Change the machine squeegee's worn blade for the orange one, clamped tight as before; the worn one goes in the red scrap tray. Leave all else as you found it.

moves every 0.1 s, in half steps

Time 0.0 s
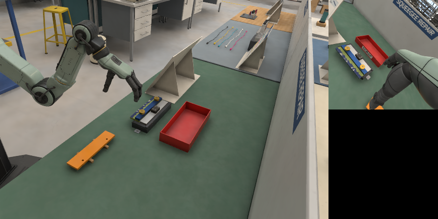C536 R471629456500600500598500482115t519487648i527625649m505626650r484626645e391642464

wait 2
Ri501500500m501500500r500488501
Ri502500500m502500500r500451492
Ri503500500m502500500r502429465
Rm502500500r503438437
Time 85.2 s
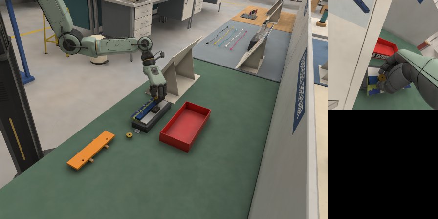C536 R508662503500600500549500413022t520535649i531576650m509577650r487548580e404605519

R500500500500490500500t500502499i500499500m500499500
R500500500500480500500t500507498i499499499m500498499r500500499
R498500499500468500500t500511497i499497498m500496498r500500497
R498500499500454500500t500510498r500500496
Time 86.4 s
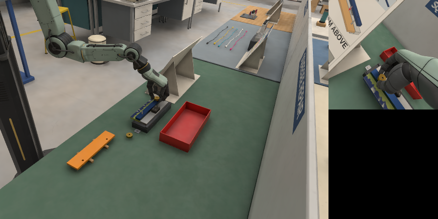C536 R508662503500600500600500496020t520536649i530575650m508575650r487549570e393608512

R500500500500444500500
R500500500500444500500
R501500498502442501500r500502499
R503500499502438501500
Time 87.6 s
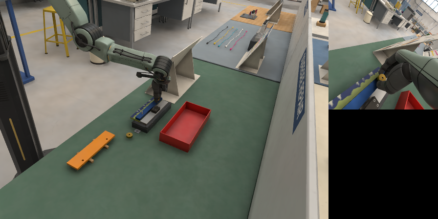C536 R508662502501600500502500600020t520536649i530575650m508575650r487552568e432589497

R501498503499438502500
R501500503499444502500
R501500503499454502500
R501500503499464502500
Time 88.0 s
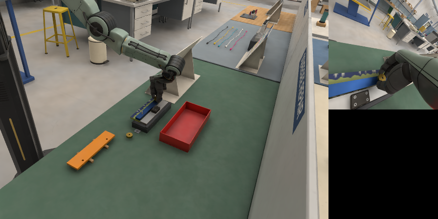C536 R508662502501600500461500592020t520536649i530575650m508575650r487552568e446576496

R499500502499480502500
hold
hold
R499500502499502502500t499508498i500497499m500497498
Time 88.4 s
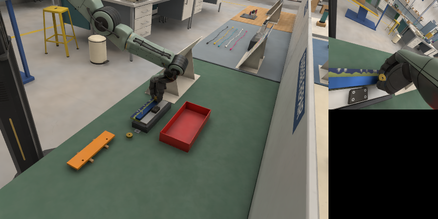C536 R508662502500600500453500588020t520536649i530575650m508575650r487552568e450572496

R501500503499506502500t500502500i500499500m500499500
R501500503500518500500t500499500i500501500m500501500
R499500502500532500500
R497500501500544500500t500499500i500501500m500501500
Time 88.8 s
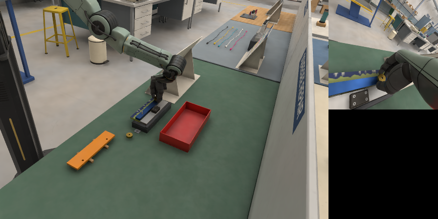C536 R509662503500600500465500594023t520534649i531576650m508576650r487552568e445578496

R498500499500554500500i500501500m500502500
R498502499500562500500t500498500i500504500m500504500
R500502500501568498500t500497499m500504500
R498500499501572498500
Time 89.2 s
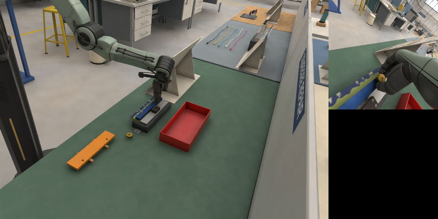C536 R509662503499600500504500600027t520533649i531578650m508579650r487552568e430591497

R497500501500578500500t500499500m500502500r500499503
R499502502500582500500i500501500m500501500r500499506
R498502499499580497500r500499506
R498500499499576497500r500499507
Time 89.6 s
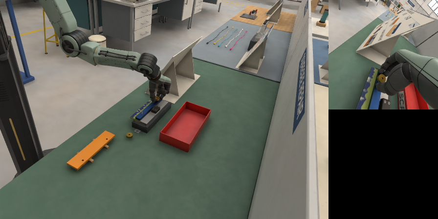C536 R508662502499600500566500575031t519531649i531580650m508581650r487551573e411602503

R500500500498572499500r500499506
R500500500498566499500r500498505
R500500500499562497500
R500500500499560497500
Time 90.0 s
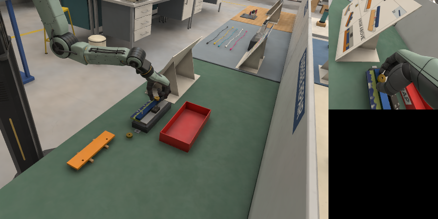C536 R508662502499600500595500532031t519531649i531581650m508581650r487549579e398607509

R500500500498558499500
R500502500498556499500
R500502500498554499500
R500500500500554500500
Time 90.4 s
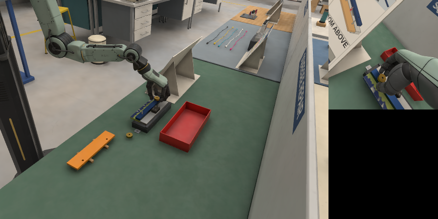C536 R508662502500600501600500494031t519531649i531581650m508581650r487548579e393608513

R502500501500554500500
R500500500497554501500
R500500500497554501500
R500500500498556499500
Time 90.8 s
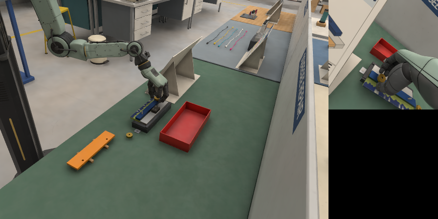C536 R508662502500600501589500454031t519531649i531581650m508581650r487548579e394608515

R502500501500560500500
R502500501499560502500
R500500500497550501500
R500500500499538502500
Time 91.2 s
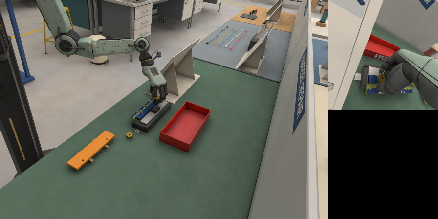C536 R508662502501600500556500417031t519531649i531581650m508581650r487548579e401606518

R500498500499522502500
hold
hold
hold
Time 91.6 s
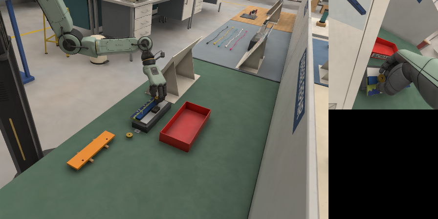C536 R508662502501600500548500412031t519531649i531581650m508581650r487548579e404605519

Rt500505500i500496500m500496500
R500502500500498500500t500506500i500495500m500495500
Rt500506500i500495500m500495500
R500500500500496500500t500500499i500495500m500494500
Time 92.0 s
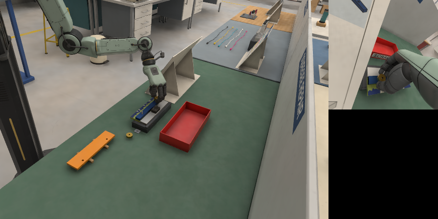C536 R508662502500600500549500413023t520535649i531576650m508577650r487548579e404605519

R500500500500494500500i500495500m500495500
R500500500500490500500t500504499i500499499m500499499
R500500500500480500500t500509499i499498499m500499499r500500499
R499500502500468500500t501513498i499497499m500498498r500500496
